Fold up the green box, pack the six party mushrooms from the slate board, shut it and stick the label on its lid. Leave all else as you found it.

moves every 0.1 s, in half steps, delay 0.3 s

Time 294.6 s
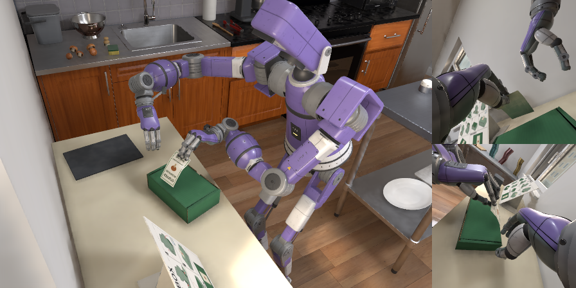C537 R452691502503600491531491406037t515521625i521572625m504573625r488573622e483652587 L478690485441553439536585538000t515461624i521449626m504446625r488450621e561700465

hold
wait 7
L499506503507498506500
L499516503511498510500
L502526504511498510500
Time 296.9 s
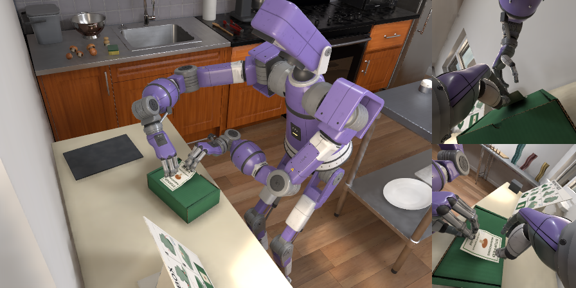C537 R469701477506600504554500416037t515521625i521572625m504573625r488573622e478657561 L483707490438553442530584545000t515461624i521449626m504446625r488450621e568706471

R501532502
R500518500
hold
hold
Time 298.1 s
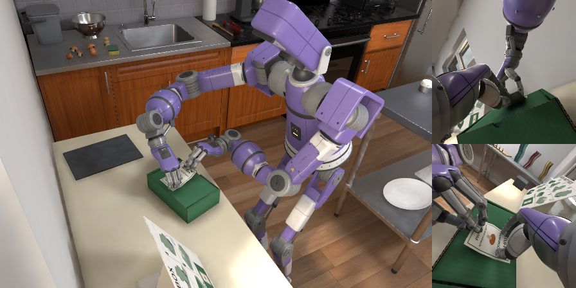C537 R470712477506600503555499416036t515521624i521572625m504571624r488573622e480661562 L483707490438553442530584545000t515463625i521451625m504445624r488449621e568706471

Rm500504502 Lt501512500i500486500m500492501
Lt501510500i500491500
Rt500500501 Lt501506500
Rm500505503
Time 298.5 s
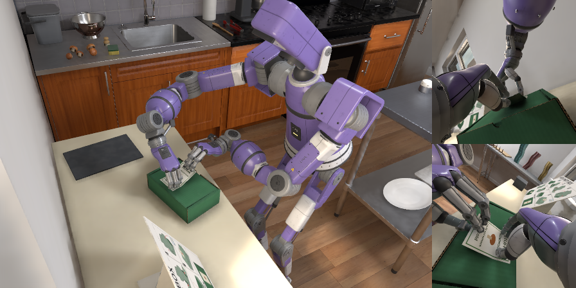C537 R471712477506600503555499416035t515521624i521572625m504571625r488573622e480661562 L483707490438553442530584545018t514471624i520440626m504437625r488438621e568706471

Lt502501500
Lt502499500
Rm499506503
Rm499506502 Lt502498500i501500500
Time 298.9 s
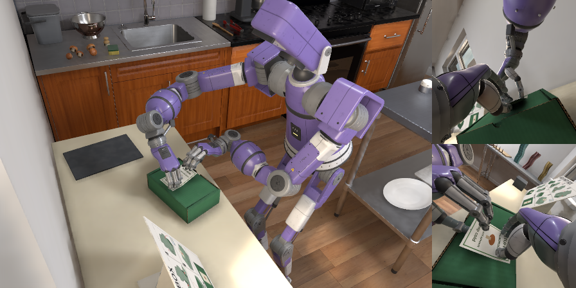C537 R470712477506600503555499416036t515521625i521572625m504571625r488573622e480661562 L483707490438553442530584545029t514478624i520434626m504435626r488434621e568706471

Lt502497500
Rm499507502
Lt500497500
L504500503t499497500
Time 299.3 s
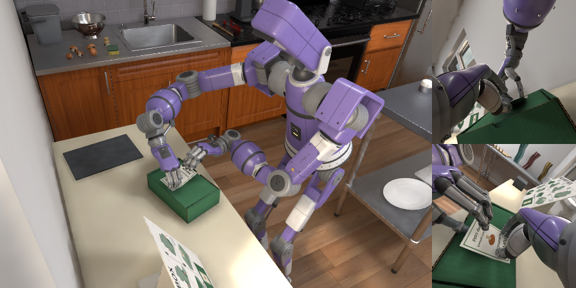C537 R470712478506600503555499416036t515521625i521572625m504571625r488573622e480661562 L483707490438553442530584545027t515476624i521434626m504435626r488434621e568706471

L507500506
L510498511t499499500e499498503
Rm500507502 L512498512e497498504
L516498515
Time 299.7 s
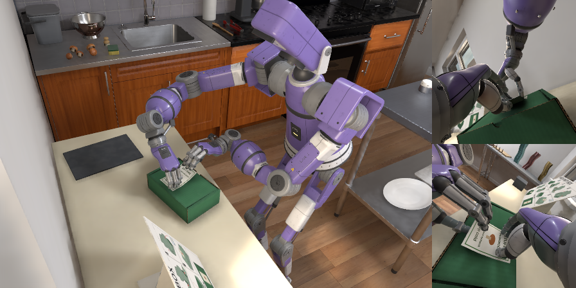C537 R470712478506600503555499416036t515521625i521572625m504572625r488573622e480661562 L484707491438553442530584545023t516473624i521434626m504435626r488434621e569706471

L517498516
L511498510
Rm499507503 L504500505
hold
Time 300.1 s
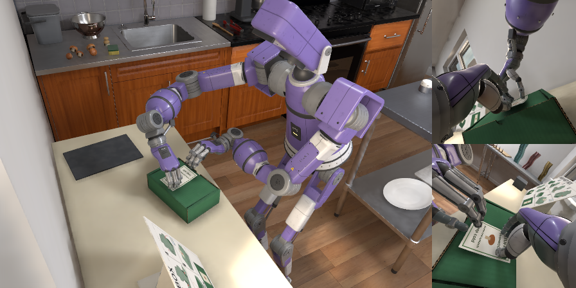C537 R470712478506600503555499416036t515521625i521572625m504572625r488573622e480661562 L487706494438553442530584545023t515472624i521434626m504435626r488434621e569706472

Rm499508503
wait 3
Rm500508503
hold
hold
R496508495 L529478473499502498500t500505500i500495500m500494500r500495500e531516476
R492508493 L558456446498504496500t500511500i500489500m500489500r500489500e564528454
R491508491m499508502 L570454425498508490500t500514500i500487500m500486500r500488500e581526433
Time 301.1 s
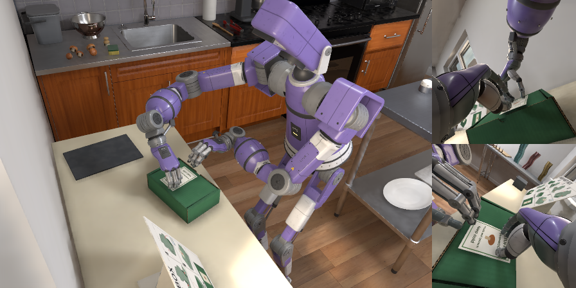C537 R470712478506600503555499416036t515521625i521572625m504572625r488573622e480661562 L488706495438553442530584545023t515472624i521434626m504435626r488434621e569706472

R491508491 L564462416496512486500t500510500r500490500e575510416
R497510499 L558464413495512485500r500495500e563496404
R505510506 L555458410497510488500e556484403
R513510514m499506502 L545452412500506491500e546478414
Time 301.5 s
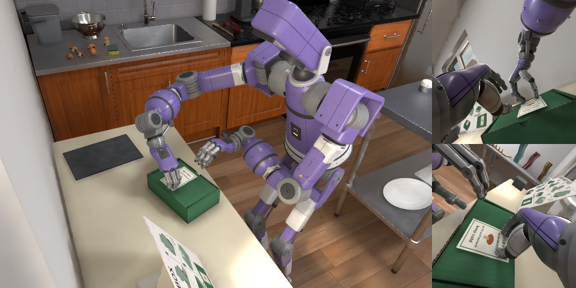C537 R469711477506600503555499416037t515521625i521572625m505573625r488573622e480661560 L499699484438555444536583543046t515484624i521423626m504422626r488422621e583710460

R521510521 L534450418503504492500
R525510526m500504502 L518468449
R527510529m501502502 L508486480
R529512528m501500502
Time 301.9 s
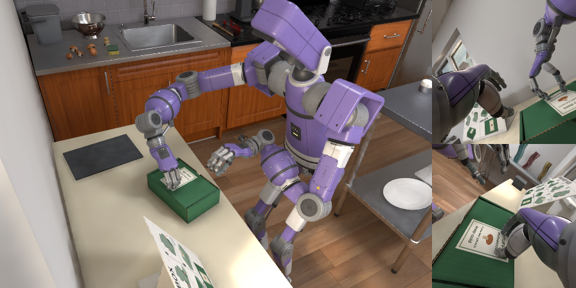C537 R470711477505600502554499416038t515521625i521572625m503576626r488573622e480661563 L509690466439560448546580539052t515487624i521420626m504419626r488419621e593706442

R530512530e504496531
R530512530m501499501e504494531 L498502501500500500500
R530512530m501499501
R529512528m502498501
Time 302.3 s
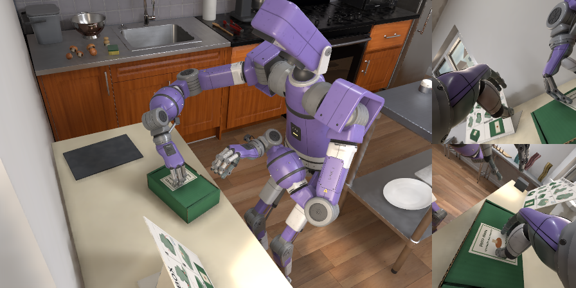C537 R475712482505600502554499416038t515521625i521572625m503577626r488573622e480661570 L511687462440561449547579540052t515487624i521420626m504419626r488419621e594705440

R526512527
R522512523m501499501
R518510518
R510510513
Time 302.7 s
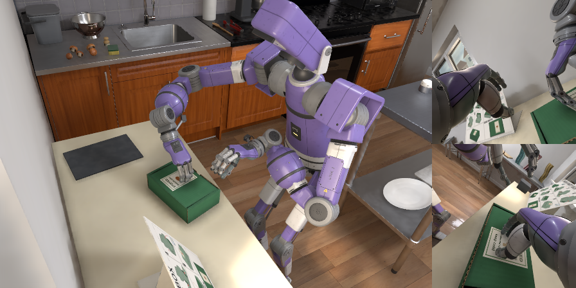C537 R481712487505600502554499416037t515521625i521572625m504574626r488573622e482660576 L511687462440561449547579540052t515487624i521420626m504419626r488419621e594705440

R506506508m501501501
R503490505
R500468504
R489436501500502500500m500501500 L500498500
